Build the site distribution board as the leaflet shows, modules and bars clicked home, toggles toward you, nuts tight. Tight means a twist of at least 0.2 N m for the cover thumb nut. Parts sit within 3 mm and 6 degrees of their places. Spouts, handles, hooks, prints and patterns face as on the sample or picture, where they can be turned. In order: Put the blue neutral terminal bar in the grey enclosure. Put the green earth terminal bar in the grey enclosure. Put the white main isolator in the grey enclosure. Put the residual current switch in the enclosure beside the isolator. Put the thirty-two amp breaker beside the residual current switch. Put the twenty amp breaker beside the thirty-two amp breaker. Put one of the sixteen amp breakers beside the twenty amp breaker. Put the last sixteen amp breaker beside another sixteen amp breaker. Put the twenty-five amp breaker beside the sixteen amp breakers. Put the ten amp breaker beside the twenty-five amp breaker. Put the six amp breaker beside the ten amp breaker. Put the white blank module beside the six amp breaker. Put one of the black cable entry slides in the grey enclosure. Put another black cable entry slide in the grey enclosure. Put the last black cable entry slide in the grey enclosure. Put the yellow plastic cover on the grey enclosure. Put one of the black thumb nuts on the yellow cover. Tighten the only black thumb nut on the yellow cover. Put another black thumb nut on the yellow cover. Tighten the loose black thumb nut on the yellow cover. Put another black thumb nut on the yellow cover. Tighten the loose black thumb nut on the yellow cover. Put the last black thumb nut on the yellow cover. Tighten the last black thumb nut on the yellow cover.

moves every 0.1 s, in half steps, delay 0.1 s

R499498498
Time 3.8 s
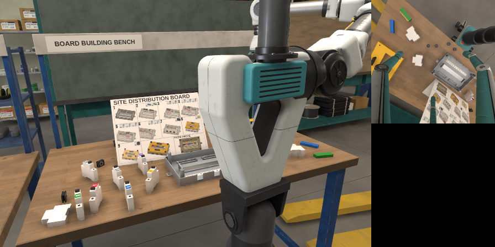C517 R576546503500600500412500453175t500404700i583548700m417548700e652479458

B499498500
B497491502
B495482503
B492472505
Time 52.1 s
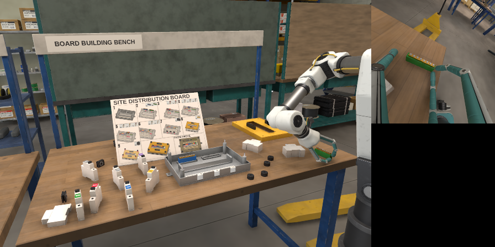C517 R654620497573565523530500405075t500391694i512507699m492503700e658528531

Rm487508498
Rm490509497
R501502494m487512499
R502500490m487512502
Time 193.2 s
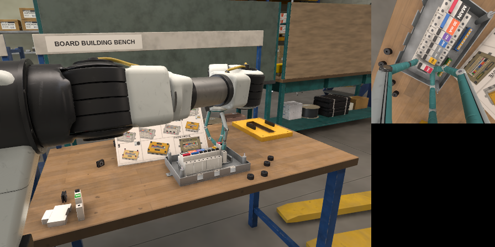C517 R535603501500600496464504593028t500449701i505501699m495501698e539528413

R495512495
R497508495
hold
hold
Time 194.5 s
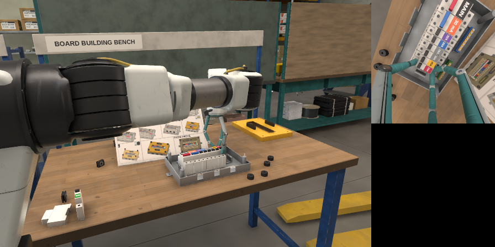C517 R534607501500600496464504593028t500448701i505500697m496500697e538529413

R500532498
R500532498i498504501m502504501
Ri497507502m503507502
R501520496i497504502m503504502
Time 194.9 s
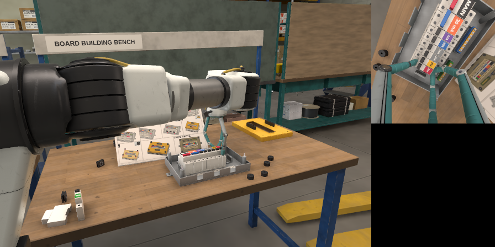C517 R535608500501600495465505593027t500453701i504505698m496505698e538530414

R498514502i497498501m503498501
R497504504i496492500m504492500e502496498
R498496502i495486498m503493499e505492497
R498492502i494482496m502491498
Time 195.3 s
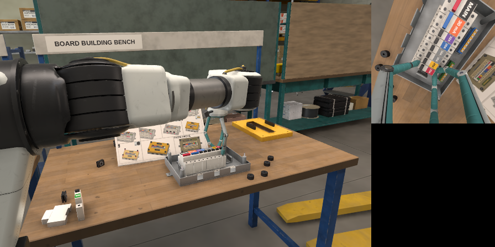C517 R535608499501600496464504593028t500455701i504507700m496507699e539529413

Ri492478494m504486496
R496492501i491474491m505482494
hold
hold
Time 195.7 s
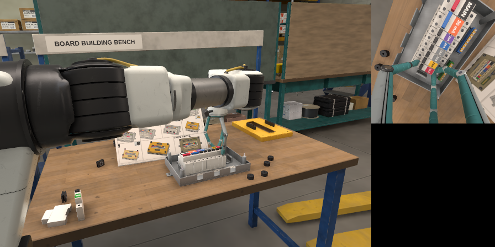C517 R535608500500600496464504593027t500452701i504504699m495504699e539529413

hold
Rt500491500i512507500m488507500
Rt500467497i513507498m487507498
Rt500467497i512507497m488507497
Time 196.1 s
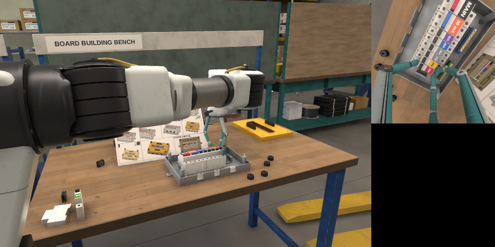C517 R535607500500600496464504593048t500439701i512508698m487508698e539528413

R499496496t500472496i512507500m490506500
Rt500499500i505503502m496502502
Rt500509501i501500502m499500503
Rt500512502m502498502
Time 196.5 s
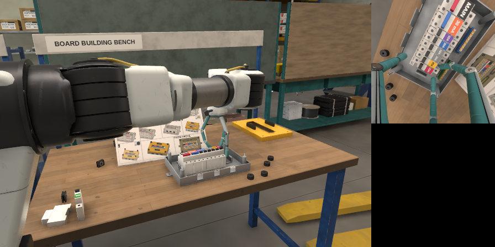C517 R535607500500600496464504593072t500421699i521513699m479513698e539528413

Ri498498501
Rt500503500
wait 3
R499482496
R499464496
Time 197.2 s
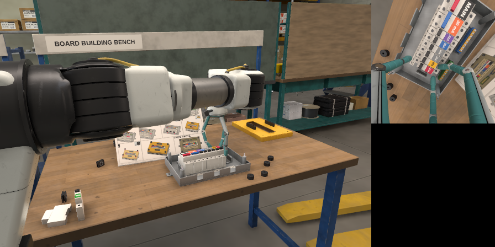C517 R535607500500600496464504593065t500428699i519511700m480511700e539528412

R497432495500498500500
R491406490500494500500
R475396479500482500500
R454402462500464500500
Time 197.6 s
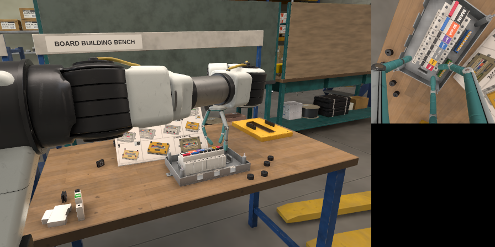C517 R534597500500600496463504593065t500428699i519511700m480511700e541525412

R425430440500440502500
R398458420500420502500
R378484404499404504500
R366500394499394504500
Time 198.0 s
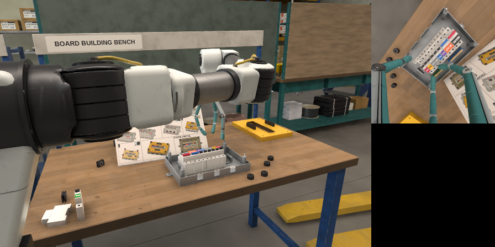C517 R523587491501600497435503576065t500428699i519511700m480511700e546523406

R361508389499390504500
R359512388499388504500
R359514388499388504500
R357514388499386504500
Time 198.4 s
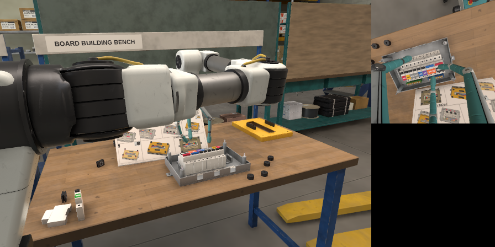C517 R502589475502600498404502527065t500428699i519511700m480511700e549523401

R359514388499388504500e497500506
R359514387497388504500
R359512388497388504500
R359514388497388504500
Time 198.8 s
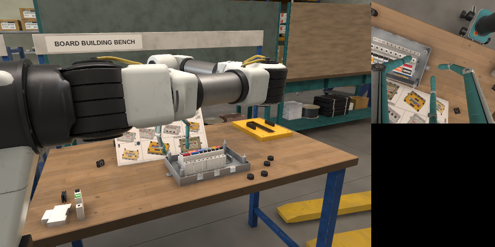C517 R480591458501600499406501467065t500428699i519511700m480511700e547524404

R359514388499388504500
R359516388499388504500
R359514388500386502500
R361516389500386502500e420522578
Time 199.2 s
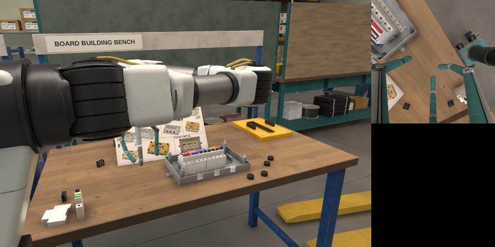C517 R458594441500600499442500419065t500428699i519511700m480511700e539527413

R361514389500388502500
R363514389500390502500
R372512397500396502500
R386512407500408502500
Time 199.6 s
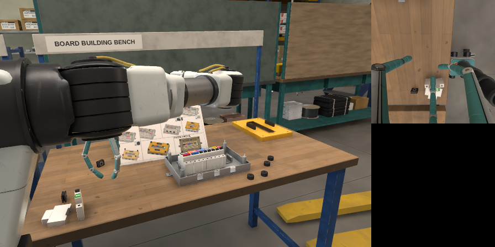C517 R436596424500600500499500400065t500428699i519511700m480511700e521531428

R411508428502428502500
R438506447500450502500
R465502470500470500500
R482500485500486500500
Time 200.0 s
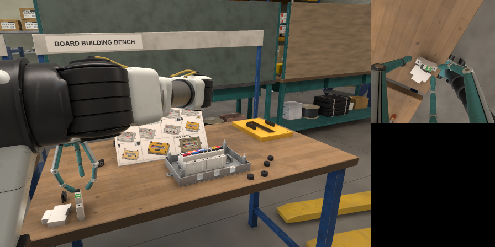C517 R422598413500600500537500407065t500428699i519511700m480511700e507534435

hold
hold
hold
R500502498
R500508498
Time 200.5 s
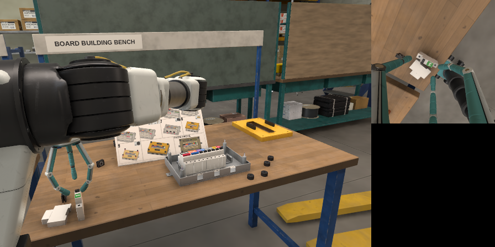C517 R421598412500600500541500409065t500428699i519511700m480511700e506535435

R501518496
R501528496
R501536496e515512493
R501540496e514512492
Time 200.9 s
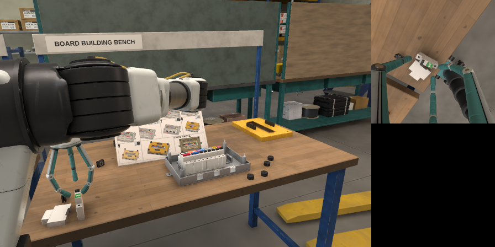C517 R421601412500600500541500409065t500428699i519511700m480511700e506536435

R498538498
R498530500
R496522499
R498512500
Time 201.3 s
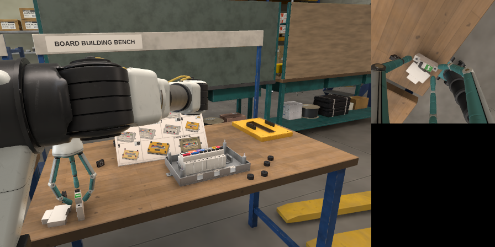C517 R421607413500600500541500409065t500428699i519511700m480511700e507538434

R498504500
R498500500
hold
hold
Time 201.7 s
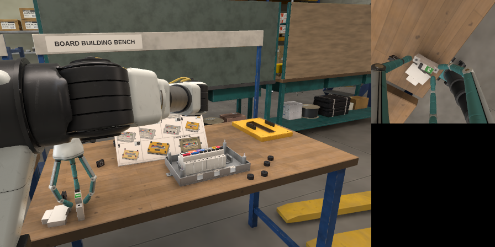C517 R421608413500600500541500409065t500428699i519511700m480511700e507539434

Rt500514500i489493500m510494500
Rt500533500i484491498m517491498
Rt500531500m514492498
Rt500518500
Rt500524498i492493497m508493497
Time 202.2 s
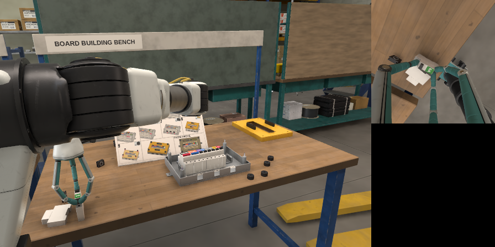C517 R421608413500600500541500409031t500453700i507507699m493507699e507539434

Rt500528497i489487495m511487496
Ri486481493m514482494
Ri484475490m516475491
Ri483471487m517471487
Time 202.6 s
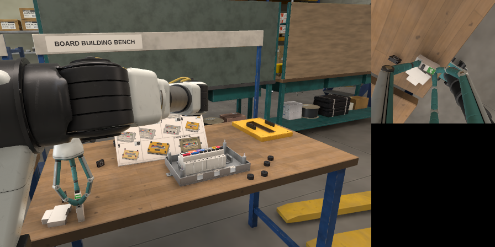C517 R421608413500600500541500409029t500456701i506508700m495508700e507539434

Ri484469486m516469486
hold
hold
hold
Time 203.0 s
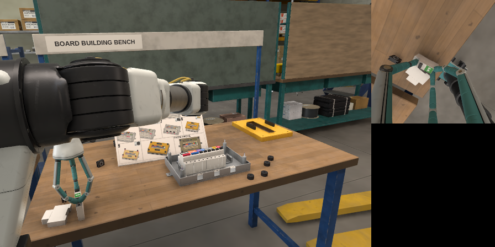C517 R421608413500600500541500409029t500449701i506500699m495501699e507539434

R500488500
R504474503500504500500
R518452513500516500500
R538436525500530500500
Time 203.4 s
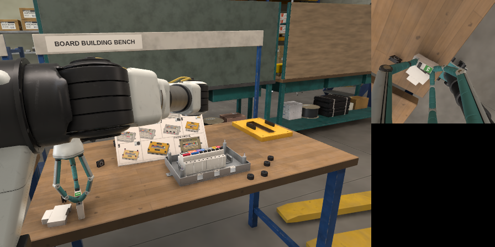C517 R421606413500600500540500408029t500448701i506500699m495500699e508537434

R567430546500552500500
R592430567500570500500
R614436582500586500500
R625440590500596500500
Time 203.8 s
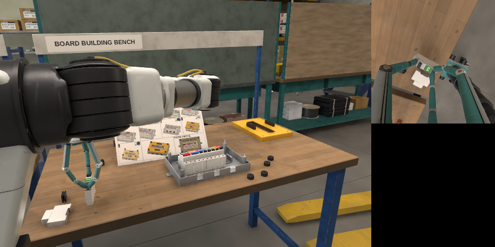C517 R432596421499600500513500401029t500448702i506500699m495500699e522531427

R630444595500600500500
R632444596500602498500
R632446596500602498500
R632446596500602498500
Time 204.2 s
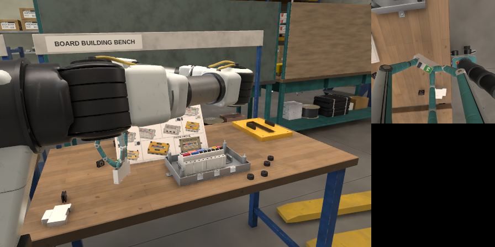C517 R452588436499600500460499408029t500448702i506500699m495500699e539525413

R632446596500602498500
R633448598502604498500
R633452598502604498500
R635456598502604498500
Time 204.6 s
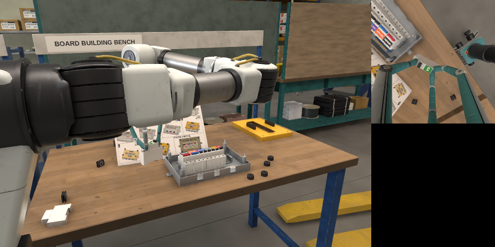C517 R473580452499600500417499444029t500448702i506500699m495500699e547522404

R635464598500604498500
R637470601500606498500
R637476601500606498500
R639478601502606498500e499492506
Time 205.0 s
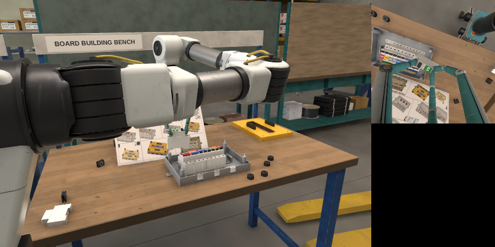C517 R494575468500600499400500497029t500448702i506500699m495500699e549521401

R639478599502606498500e491490515
R637478599502608498500
R637480599503608496500
R633484598501604496500
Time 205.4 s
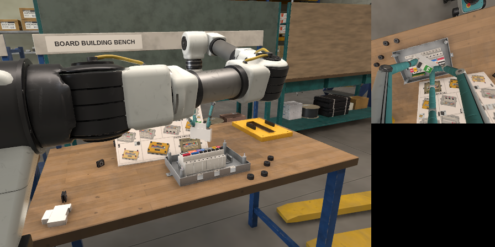C517 R516572485499600499415500553029t500448702i506500699m495500699e547520404

R623500590501596496500
R605522577502582498500
R578562556502562498500
R553596535503542496500
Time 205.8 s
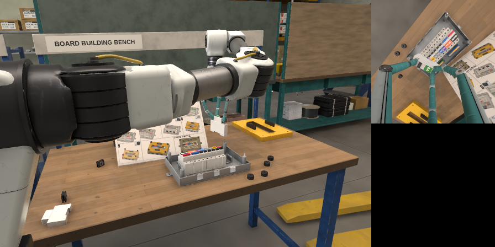C517 R536573499499600499452500588029t500448702i506500699m495500699e540519412

R528618517
R513620506
R504600501502504498500
R501572496
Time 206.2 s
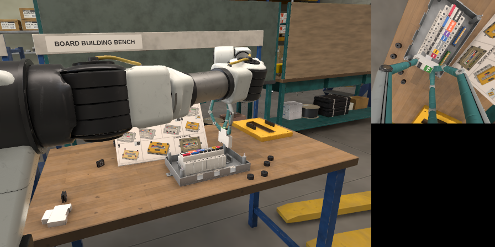C517 R541591503501600499464501593029t500448702i506500699m495500699e540525413

R499540496
hold
hold
hold
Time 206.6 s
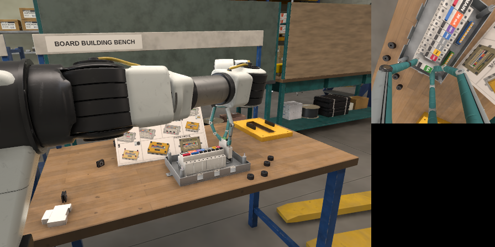C517 R541598503501600500465500594029t500448702i506500699m495500699e540526412

hold
hold
hold
R497494495
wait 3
R496500497496500499500
R494504499494502501500
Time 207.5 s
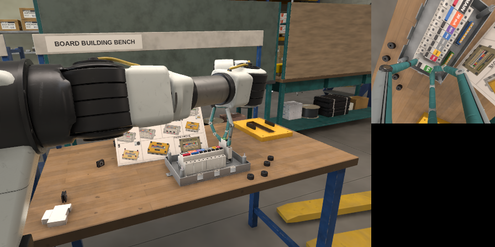C517 R541598503501600500465500594029t500448702i506500699m495500699e540526412

R490514498492502501500
R488522498492502501500
R490526496
R491524494
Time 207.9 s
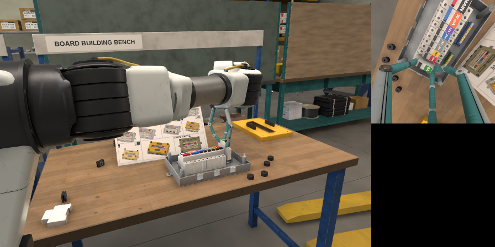C517 R540601503500600496465504594029t500448702i506500699m495500699e537528415

R491520494
R493516495
R495512495
R497508495
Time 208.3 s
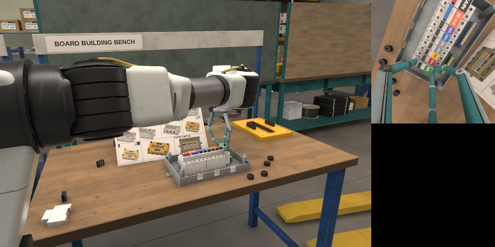C517 R539605503500600495466505594029t500448702i506500699m495500699e536529415

R497504495
hold
hold
hold
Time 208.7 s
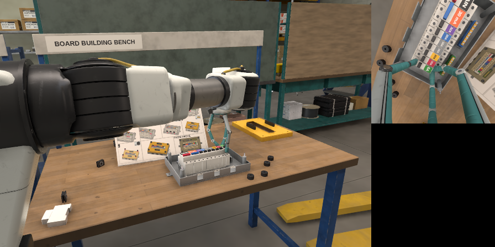C517 R539606503500600495466505594029t500448702i506499699m495500699e536529415

R499496496
R499500496
R499506496
R499512496
R499518496
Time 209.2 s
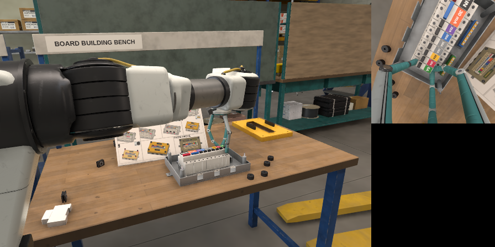C517 R539607503500600495466505594029t500447701i506499699m495499698e536530416

R499526496
R501530496
R500532498i497504500m501504500
R500532498i496507501m502507501
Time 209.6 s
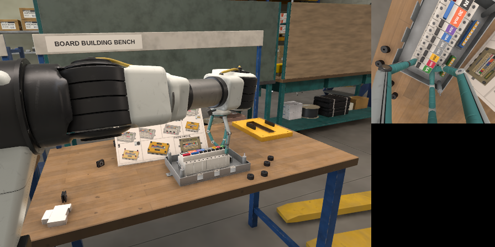C517 R538608502500600495466505594027t500448701i505500698m496500698e535530417

Ri496506500
R498520502i494499500m503499500
R497512506i492494499m504494499
R497502504i491489499m504489499
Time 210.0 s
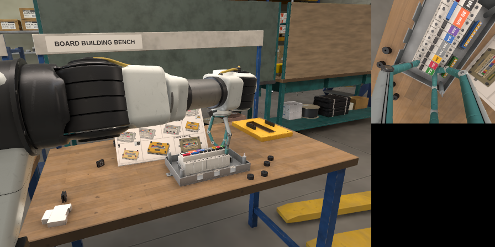C517 R539608501500600494466505594028t500455701i505507698m496507698e536531416

R498492502i489484497m506484498
R498490502i488480495m507480496
R498490500i487478493m509477494
hold
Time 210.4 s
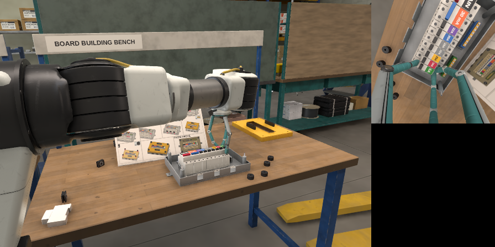C517 R539608502500600495465505594027t500451702i504503701m496503700e537530415

hold
hold
Rt500491499i512507500m488507500
Rt500467497i513507498m487507498
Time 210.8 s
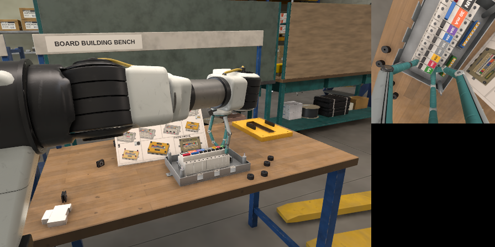C517 R539607502500600495465504594029t500450702i505503700m495503700e537530415

Rt500467497i512506497m488506497
Rt500471495i512507499m488508499
Rt500499499i505503501m495503501
Rt500510502i501501502m499501502
